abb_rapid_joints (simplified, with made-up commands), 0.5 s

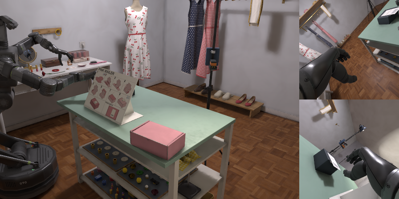R joints 70 38 -78 94 -21 -73 75, 685 -234 931, 71 -41 -58, 65 4 76, 30, tips 15 24 124, 21 69 126, 4 70 126, -13 71 122, -28 72 109. L joints 120 54 -101 134 57 -78 84, 458 171 1004, 21 0 -98, -98 0 -21, 67, tips 15 -6 125, 21 -88 125, 4 -88 125, -13 -89 122, -27 -89 109. Torso joints 228. Base. Camera 312 -2069 1516, 35 86 -37, 93 -38 0
T_ROB_R: MoveAbsJ [69.9,37.5,-77.6,94.2,-21.4,-72.8,75.4], v10, fine, tool0;
T_ROB_R: g_MoveTo 30.3;
T_ROB_R: Set_thumb [15.2,24.4,124.2];
T_ROB_R: Set_index [20.9,69.2,125.7];
T_ROB_R: Set_middle [3.9,70.2,125.7];
T_ROB_R: Set_ring [-12.8,71.1,122.0];
T_ROB_R: Set_little [-28.0,72.1,109.5];
T_ROB_L: MoveAbsJ [119.9,54.4,-101.1,133.9,56.9,-78.4,84.3], v10, fine, tool0;
T_ROB_L: g_MoveTo 67.0;
T_ROB_L: Set_thumb [14.8,-6.2,124.8];
T_ROB_L: Set_index [21.0,-88.3,125.3];
T_ROB_L: Set_middle [3.8,-88.2,124.9];
T_ROB_L: Set_ring [-12.7,-88.6,121.7];
T_ROB_L: Set_little [-27.2,-89.3,109.2];
Set_torso [228.3];
Set_base [0.0,0.0,0.0];

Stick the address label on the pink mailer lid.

T_ROB_R: MoveAbsJ [66.7,30.9,-80.5,70.9,-38.9,-61.6,94.7], v200, fine, tool0;
T_ROB_R: g_MoveTo 31.7;
T_ROB_R: Set_thumb [15.3,23.2,124.4];
T_ROB_R: Set_index [20.9,69.8,125.8];
T_ROB_R: Set_middle [3.9,70.0,125.8];
T_ROB_R: Set_ring [-12.8,71.0,122.0];
T_ROB_R: Set_little [-27.8,72.1,109.4];
T_ROB_L: MoveAbsJ [119.8,54.4,-101.1,133.9,56.8,-78.4,84.4], v10, fine, tool0;
T_ROB_L: g_MoveTo 67.2;
T_ROB_L: Set_thumb [14.7,-6.9,124.8];
T_ROB_L: Set_index [21.0,-88.2,125.3];
T_ROB_L: Set_middle [3.7,-88.3,124.9];
T_ROB_L: Set_ring [-12.7,-88.8,121.7];
T_ROB_L: Set_little [-27.4,-90.4,108.8];
Set_base [0.1,0.0,0.0];
